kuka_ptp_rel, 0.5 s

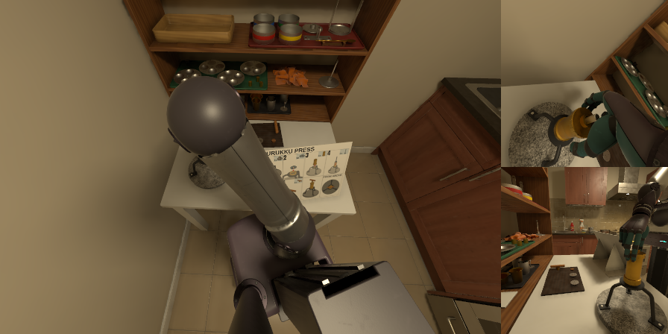R joints -47 31 -33 108 62 16 -53, 541 198 233, -2 -1 -100, 94 35 -2, 68, tips 15 5 125, 24 88 125, 6 89 126, -10 40 66, -21 39 60. Torso joints 725. Base. Camera 7 133 835, 49 -16 -86, -31 -95 0

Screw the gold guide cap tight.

PTP_REL {A1 18.95, A2 8.49, A3 11.57, A4 -16.78, A5 -9.64, A6 36.77, A7 -40.44}
